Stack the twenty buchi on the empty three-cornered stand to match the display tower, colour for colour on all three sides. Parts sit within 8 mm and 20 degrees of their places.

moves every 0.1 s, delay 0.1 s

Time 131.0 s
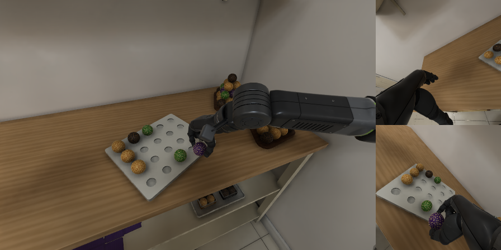C539 R511587333499600500437499577025t515518624i515572625m506545563r490542556l478542551e605541300 L412550274500600500568500427096t515512623i521394624m504394625r487393622l472396602e366525215 E485533

R535496516500519499500
R535496517500520500500e513498487
R535496517500520500500
R535495517500519499500
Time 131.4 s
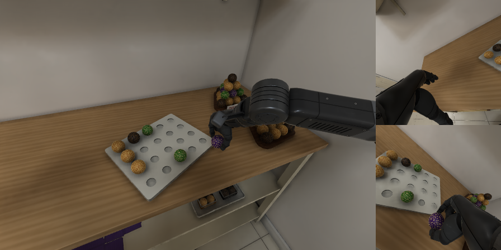C539 R526586340499600500461500592025t515518624i515572625m506545563r490543556l478542551e611542294 L412550274500600500568500427096t515512623i521394624m504394625r487393622l472396602e366525215 E485533

R534495516500519499500
R534496516500519500500
R535496517500519500500
R535496517500519499500
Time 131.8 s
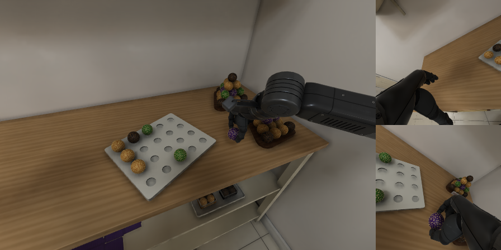C539 R540584347499600500488500599025t515518624i515572625m506545563r490543556l478542551e615542289 L412550274500600500568500427096t515512623i521394624m504394625r487393622l472396602e366525215 E485533

R534496517500519499500
R534496516501519499500
R534496516500519500500
R535496516500520500500e501498498
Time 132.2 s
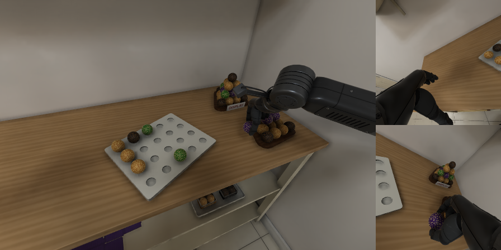C539 R555583354500600500516500599025t515518624i515572625m506545563r490543556l478542551e617543287 L412550274500600500568500427096t515512623i521394624m504394625r487393622l472396602e366525215 E485533

R535496517500520500500e500497500
R534496516501519499500e499498501
R533497516500519499500e498500503
R533496517500519500500e497499504
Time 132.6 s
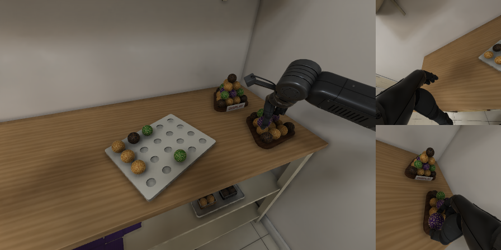C539 R570582362500600500543500590025t515518624i515572625m506545563r490543556l478542551e618544286 L412550274500600500568500427096t515512623i521394624m504394625r487393622l472396602e366525215 E485533

R534498517500519500500e497498505
R533502516501519499500e496499506
R530506514501519499500e495499507
R522511511500519500500
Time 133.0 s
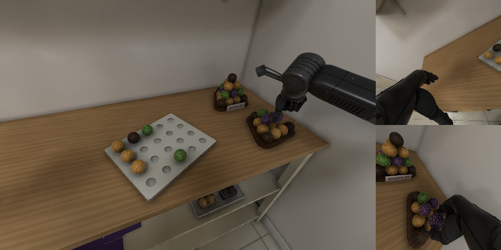C539 R584582369500600500567500574025t515518624i515572625m506545563r490543556l478542551e616543288 L412550274500600500568500427096t515512623i521394624m504394625r487393622l472396602e366525215 E485533

R516515507500519500500
R508516503500516499500
R503514501500512499500
R500509500500507499500
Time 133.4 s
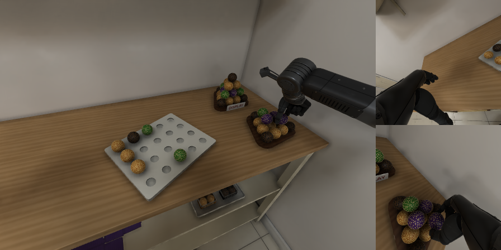C539 R592588372500600500584500555025t515518624i515572625m506545563r490543556l478542551e613543291 L412550274500600500568500427096t515512623i521394624m504394625r487393622l472396602e366525215 E485533

R500505500
R500501499
hold
hold
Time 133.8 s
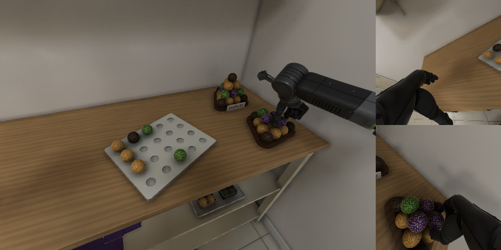C539 R592591372500600500587500549025t515518624i515572625m506545563r490543556l478542551e612544293 L412550274500600500568500427096t515512623i521394624m504394625r487393622l472396602e366525215 E485533

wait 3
R499499499
hold
hold
R499498499
hold
R499499500t500507499i500494499
R499502501t500502500i500498500
R499504503t500499500i500501500
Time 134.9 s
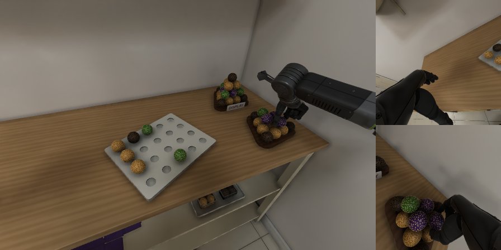C539 R591591372500600500587500549025t515518624i515572625m506545563r490543556l478542551e612544293 L412550274500600500568500427096t515512623i521394624m504394625r487393622l472396602e366525215 E485533

R499503502t500499500
Rt500498500i500501500
Rt500498500i500502500
R499496499t500495500i500507500m500500502r500499501l500499501
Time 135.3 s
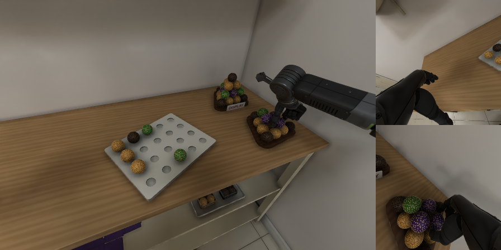C539 R591592373500600500587500549028t515516624i515574625m506545563r490543556l478542551e612544294 L412550274500600500568500427096t515512623i521394624m504394625r487393622l472396602e366525214 E485533

R499490499t500493500i500510500m500499506r500497503l500500503
R498482499500499501500t500495500m500498507r500499506l500499504
R493474497500496501500m500499507r500499504l501497504
R485470493500491500500m500500505l501498504
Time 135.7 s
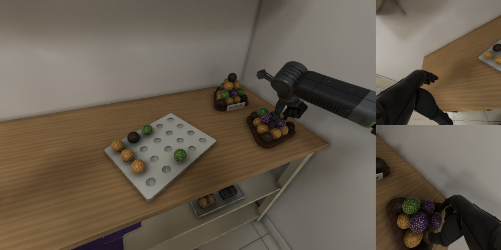C539 R591589373500600500587500550039t515510625i515583625m506543568r490540559l478541554e612544293 L412550274500600500568500427096t515512623i521394624m504394625r487393622l472396602e366525215 E485533

R472474489501486500500m500501504r500500502l501499503e501490497
R461484485500484500500r500500502e500492499
R453494482500482500500m500500501r500500502l500500502e498496502
R451503481500481500500r500500502e496500505
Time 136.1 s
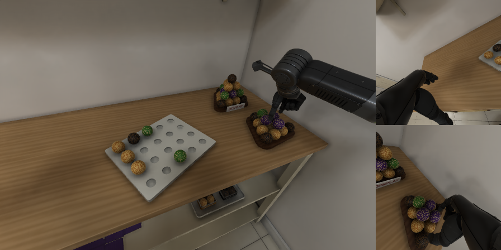C539 R580580370500600501577500564040t515509624i515584625m506544574r490540563l479539558e612541293 L412550275500600500568500427096t515512623i521394624m504394625r487393622l472396602e366526215 E485533

R451505482500482500500r500500502e495499506
R450506482500482500500r500500502e492498509
R450506481500481500500l501500500e491497510
R451506481499481500500e489497510
